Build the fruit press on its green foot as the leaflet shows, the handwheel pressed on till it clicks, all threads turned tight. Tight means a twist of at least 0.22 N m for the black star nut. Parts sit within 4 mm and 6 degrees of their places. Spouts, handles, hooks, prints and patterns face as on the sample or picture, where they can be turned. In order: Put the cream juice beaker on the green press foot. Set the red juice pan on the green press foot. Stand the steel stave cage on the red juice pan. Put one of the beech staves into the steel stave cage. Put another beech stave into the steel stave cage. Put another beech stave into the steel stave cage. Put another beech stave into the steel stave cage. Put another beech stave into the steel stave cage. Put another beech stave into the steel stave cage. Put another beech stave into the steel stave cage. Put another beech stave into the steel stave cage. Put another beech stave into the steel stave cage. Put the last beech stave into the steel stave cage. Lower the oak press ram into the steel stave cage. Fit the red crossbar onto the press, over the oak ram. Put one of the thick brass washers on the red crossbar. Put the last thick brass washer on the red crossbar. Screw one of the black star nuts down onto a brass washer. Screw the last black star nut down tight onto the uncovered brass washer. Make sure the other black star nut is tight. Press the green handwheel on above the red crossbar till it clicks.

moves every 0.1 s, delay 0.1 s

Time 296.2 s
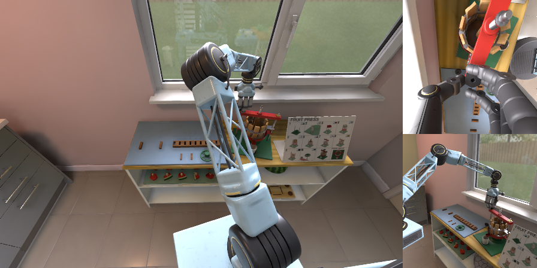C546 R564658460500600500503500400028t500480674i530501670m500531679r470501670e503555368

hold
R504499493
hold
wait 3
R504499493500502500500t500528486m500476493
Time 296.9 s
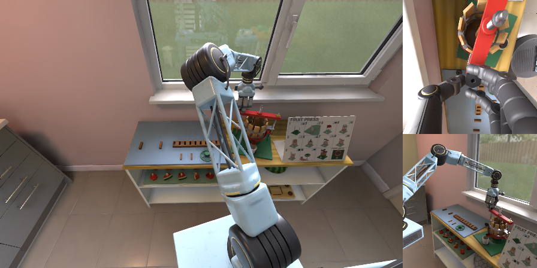C546 R564658460500600500500500400028t500480674i530502670m500531679r470501670e503555368

R504499493500504500500t500510496i500501500m500491498
Rt500499500m500500501
Rm500501500r500501500
Ri500501500m500502500r500502500
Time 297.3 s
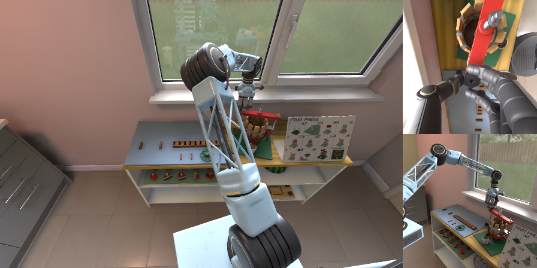C546 R565657459500600500497500400032t500476675i530502670m500531680r470501670e503555368

Rt500503498i500502500m500503499
Rt500502499i500503501m500504500r500504501
Rt500497499i500513504m500506500r500513504
Rt500492500i500522506m500507500r500523506
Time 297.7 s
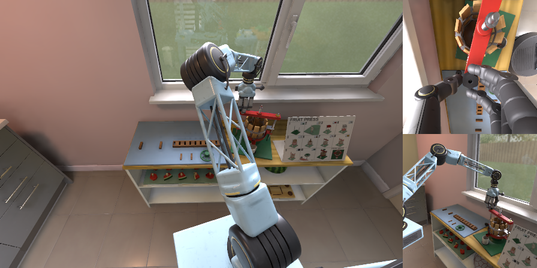C546 R565657459500600500497500400038t500473675i530505671m500534679r470504671e502555368

Rt500487500i500526506m500508499r500526506
Rt500484500i500523504m500509499r500524504
Rt500491500i500516502m500506499r500516502
Rm500502500r500509501
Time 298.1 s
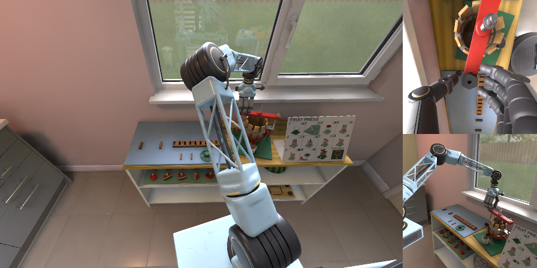C546 R565657459500600500497500400061t500460675i530532677m500544679r470533678e502555368

R500498500
R500491500i500502500m500498499r500502500
R500485500m500497499
R500481500i500501500m500497499r500501500
